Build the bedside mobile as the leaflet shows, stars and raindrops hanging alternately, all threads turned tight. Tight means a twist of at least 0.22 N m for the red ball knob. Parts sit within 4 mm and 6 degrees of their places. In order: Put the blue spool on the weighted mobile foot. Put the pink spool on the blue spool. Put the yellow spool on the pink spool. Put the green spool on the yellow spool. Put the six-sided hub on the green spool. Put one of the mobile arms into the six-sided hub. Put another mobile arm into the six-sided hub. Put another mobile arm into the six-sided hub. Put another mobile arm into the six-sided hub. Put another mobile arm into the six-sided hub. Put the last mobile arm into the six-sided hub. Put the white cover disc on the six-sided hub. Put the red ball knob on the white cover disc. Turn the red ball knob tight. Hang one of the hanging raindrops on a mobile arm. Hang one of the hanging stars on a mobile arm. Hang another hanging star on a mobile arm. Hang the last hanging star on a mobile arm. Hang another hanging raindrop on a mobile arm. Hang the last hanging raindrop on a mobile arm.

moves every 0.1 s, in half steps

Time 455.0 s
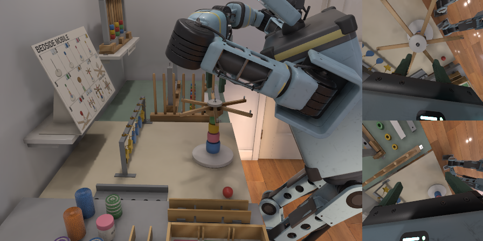C525 R538582584500600500595500469110e603539627 L528583499500600499561499421055e502528427

L499500502 B502478569
B502477573
B502476576
B502475578
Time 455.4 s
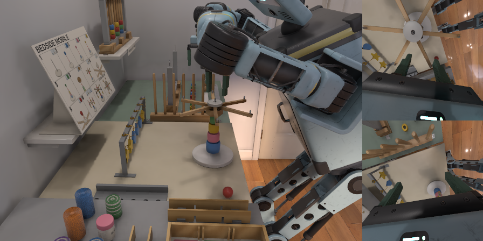C525 R519582574500600500600500492110e574539631 L528583489500600500577499436055e519528414

B502475578
B502476576
B503477572
B502479568
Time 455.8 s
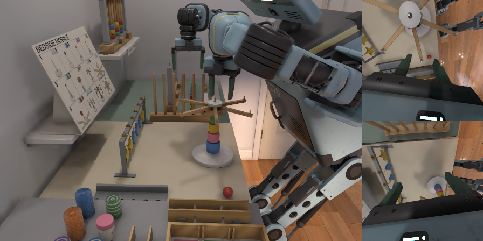C525 R505582563500600500599500512110e542539629 L530583481501600500588499453055e539528404

B502481562
B501483554
B501485546
B501488536
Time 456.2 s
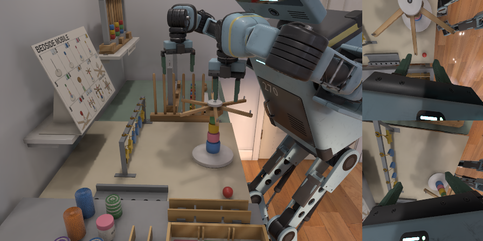C525 R493582549500600500595500530110e520539622 L534583474501600500596499470055e555528400

B500492526
B500495515
hold
hold
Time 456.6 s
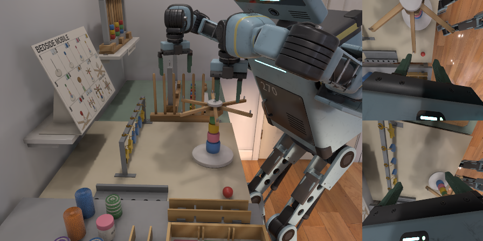C525 R491582546500600500594500534110e513539619 L534583473501600500597499474055e560528400

L499518483500498500500 B500500500
L500540463499496502500
L501562448499496502500
L500576442499496502500
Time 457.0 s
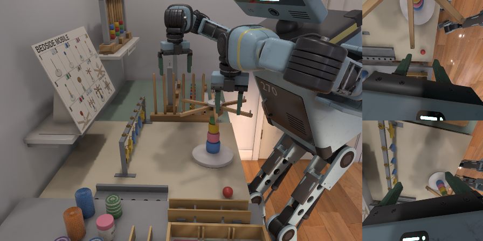C525 R491582546500600500594500534110e513539619 L534593464500600499597500477055e563533394

L500588445499500502500
L501594450
L501598456500504500500
L502602462500506500500e515552476
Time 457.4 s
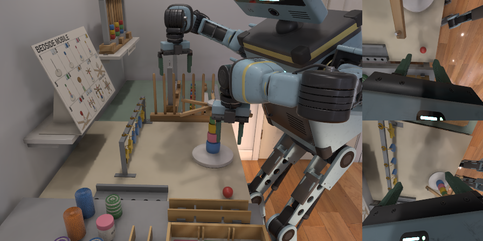C525 R491582546500600500594500534110e513539619 L534614453500600499597500475055e567546386

L505604464500506500500e514552481
L503602466502506501500e516556482
L503604469501506498500e513558485
L501596474e508554494
